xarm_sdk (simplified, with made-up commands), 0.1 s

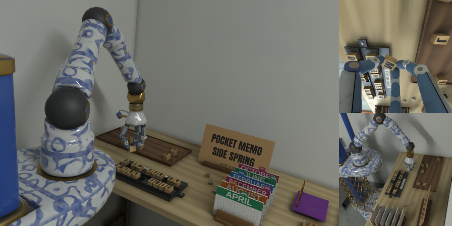R 500 82 79, -6 -11 -99, 86 -51 1, 21, tips 0 -34 146, 9 5 147, -9 5 146. Base. Camera -483 -601 611, 84 46 -30, 51 -86 10
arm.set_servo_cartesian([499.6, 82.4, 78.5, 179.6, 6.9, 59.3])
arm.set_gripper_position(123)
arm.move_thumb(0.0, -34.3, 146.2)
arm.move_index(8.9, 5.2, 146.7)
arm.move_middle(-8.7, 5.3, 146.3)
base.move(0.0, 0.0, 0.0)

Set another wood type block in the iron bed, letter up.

arm.set_servo_cartesian([469.2, 68.1, 75.4, 182.2, 8.2, 75.8])
arm.set_gripper_position(35)
arm.move_thumb(0.0, -26.6, 144.1)
arm.move_index(9.6, -0.3, 145.7)
arm.move_middle(-9.6, 0.7, 145.5)
base.move(0.1, 0.0, 0.0)
